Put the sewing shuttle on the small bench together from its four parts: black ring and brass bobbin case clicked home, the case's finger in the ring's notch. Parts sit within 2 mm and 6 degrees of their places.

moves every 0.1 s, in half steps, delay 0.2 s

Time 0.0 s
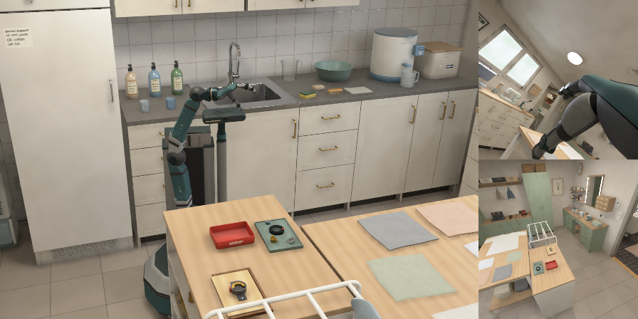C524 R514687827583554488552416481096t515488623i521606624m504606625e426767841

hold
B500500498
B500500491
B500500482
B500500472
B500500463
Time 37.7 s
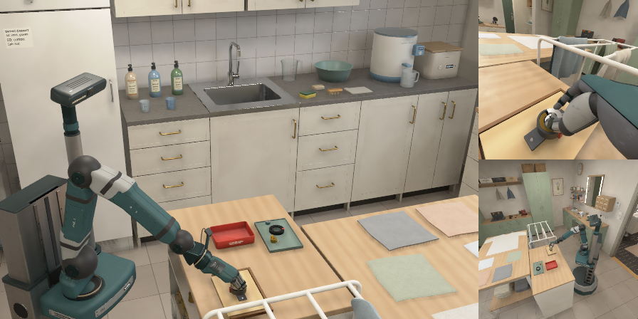C524 R503758582543584533570493429011t516530625i515566625m507544568e388667598

Rt500495500i500504500
Rt500495500
Rt500495500i500501500
Rt499495501
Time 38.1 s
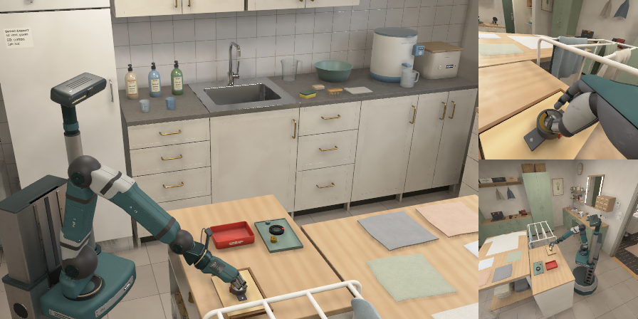C524 R503758582543584533570493429014t516528624i515570626m507544567e388667598

Rt499494501
hold
R500502500t499496500
Rt499496500
hold
Rt499493500i500502500m500500502
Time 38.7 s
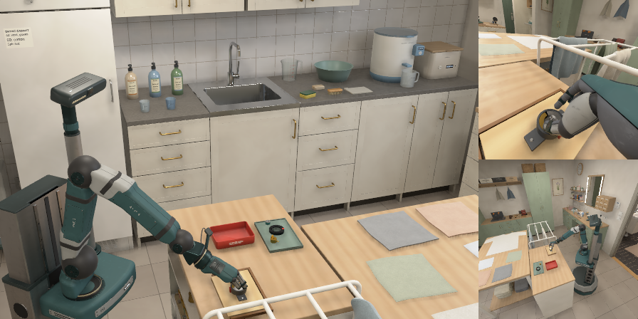C524 R503758582543584533570493429018t516524624i515570626m507544567e388667598

R500498500t498493500m500500505
R500492500m500500506
R500482500
R500474500t498497500
R505470491502502501500t500502500m499500502
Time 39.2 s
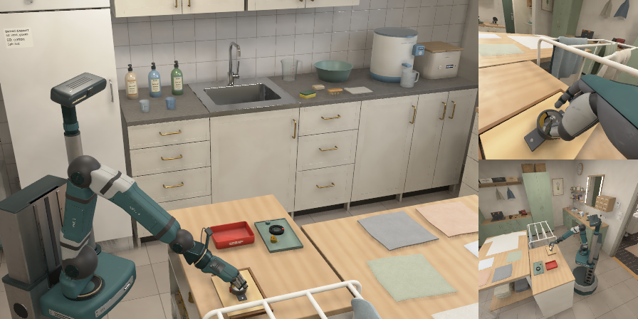C524 R503757582543584533570493429024t515519624i515572626m507544572e387667598

R511470483504506501500t500504500
R519474473506508502500t501504500
R523476468507510503500
R523482466507512503500
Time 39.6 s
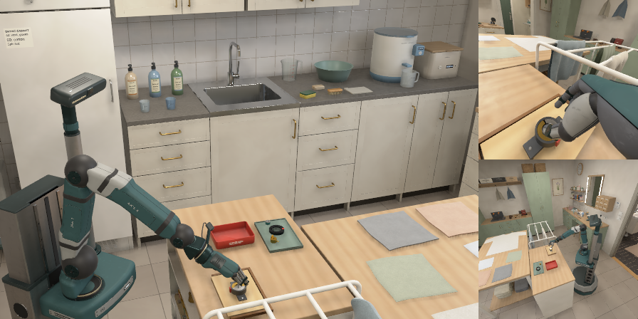C524 R505751579543584533567495426022t515520624i515572626m506543574e386666598

R520486469507510503500
R511492481
R505496491502502501500
hold
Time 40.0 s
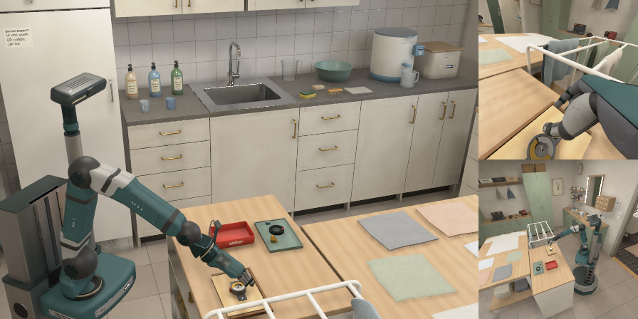C524 R509748574544583534562500422022t515521624i515572626m506543574e389667597

R499500497500500500500
R501500503497498501500t500494500i500506500
R507500522493488506500t500485500i500515500
R515500544489476513500
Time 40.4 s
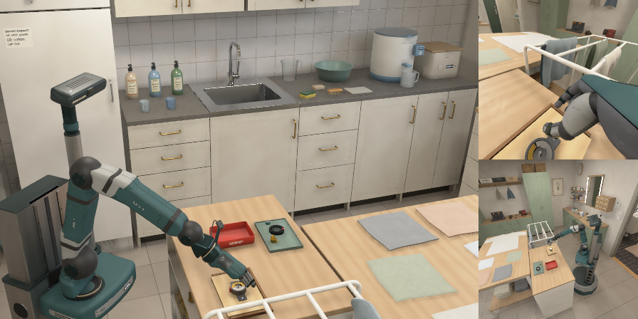C524 R509748573543583534562500422023t515520624i515573626m506543574e389667597

R519500556485470516500
R520500561484468515500
R517500562484466515500
R517502562482466513500
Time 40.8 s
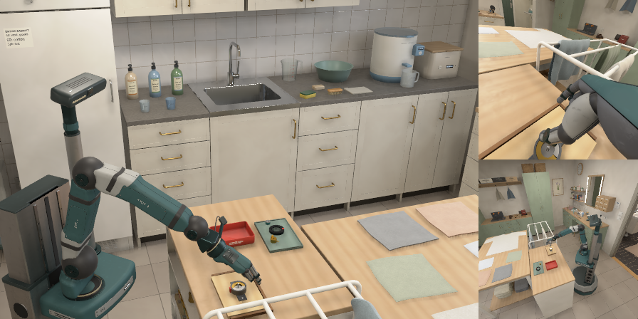C524 R512748583528590533576500435044t515507624i515587626m506544574e393668598

R519502563483466511500
R519502563484466509500
R519502565485466507500
R519502565485466507500
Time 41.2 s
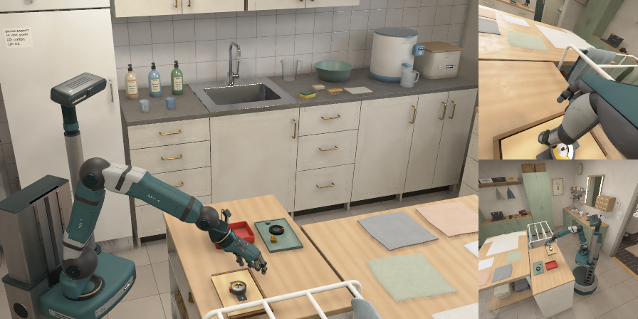C524 R515748594515595527588500453044t515506624i515587626m506544574e398669599

R519502565483466506500
R516502566483466504500
R516504566484466503500
R516502566485466501500
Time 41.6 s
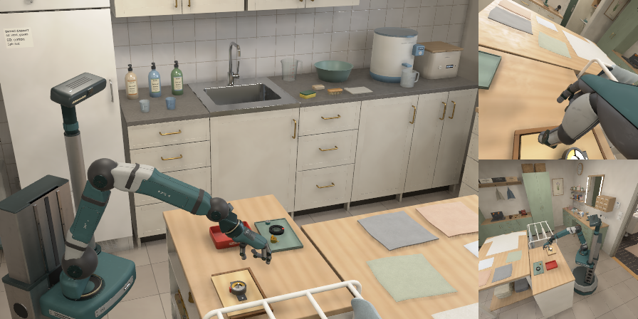C524 R518749606504598517597500476044t515506624i515587626m506544574e403671601

R516504566483464500500
R516504566483464500500
R515504568483464500500
R513504567484466498500
